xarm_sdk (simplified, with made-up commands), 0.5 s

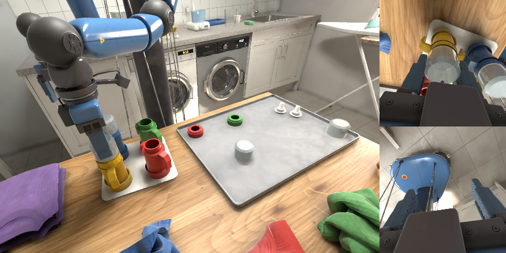R 289 -250 146, 0 0 -100, 0 -100 0, 94. L 584 -34 146, 0 0 -100, -91 -43 0, 53. Base. Camera 928 167 423, -81 1 -58, 7 100 -7
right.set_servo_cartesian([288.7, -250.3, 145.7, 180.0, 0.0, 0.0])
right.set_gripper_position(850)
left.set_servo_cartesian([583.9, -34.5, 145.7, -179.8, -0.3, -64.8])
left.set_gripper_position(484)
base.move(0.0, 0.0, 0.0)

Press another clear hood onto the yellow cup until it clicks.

right.set_servo_cartesian([289.2, -250.2, 145.8, 180.0, 0.0, 0.0])
left.set_servo_cartesian([580.9, -32.4, 124.2, -180.0, -0.1, -64.8])
left.set_gripper_position(395)
base.move(0.0, 0.1, 0.0)
